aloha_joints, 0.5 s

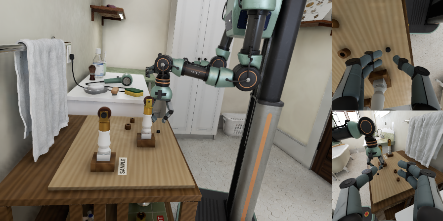R joints 3 0 87 81 -88 1, 442 -10 231, 3 99 -16, 100 -3 -1, 45, tips 0 -32 145, 12 30 146, -12 30 146. L joints -9 -5 107 -4 -98 -4, 365 215 77, 0 -1 -100, -100 5 0, 23, tips 0 21 146, 12 -20 146, -12 -20 146. Torso joints 849. Base. Camera 235 1079 395, 11 -95 -30, -98 -15 10
[-0.163, -0.080, 1.874, -0.070, -1.711, -0.076, 0.18, 0.000, 0.021, 0.146, 0.012, -0.020, 0.146, -0.012, -0.020, 0.146, 0.058, 0.007, 1.513, 1.413, -1.542, 0.017, 0.36, 0.000, -0.032, 0.145, 0.012, 0.030, 0.146, -0.012, 0.030, 0.146, 0.849, 0.000, 0.000, 0.000]

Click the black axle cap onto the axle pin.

[-0.167, -0.076, 1.848, -0.075, -1.680, -0.071, 0.19, 0.000, 0.021, 0.146, 0.012, -0.020, 0.146, -0.012, -0.020, 0.147, 0.058, 0.007, 1.513, 1.413, -1.542, 0.017, 0.36, 0.000, -0.032, 0.145, 0.012, 0.030, 0.146, -0.012, 0.030, 0.146, 0.849, 0.000, 0.000, 0.000]
